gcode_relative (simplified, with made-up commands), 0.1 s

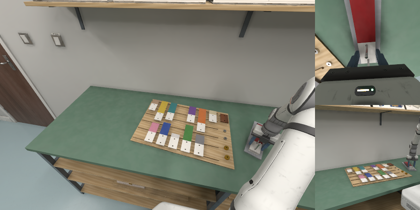R 536 -292 37, 1 0 -100, -47 -88 0, 49. Base. Camera 7 166 698, 75 15 -65, 19 -98 0

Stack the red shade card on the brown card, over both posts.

G91 G1 X-0.2 Y-0.2 Z-0.3 A0.1 B0.1 C0.0 S37.8
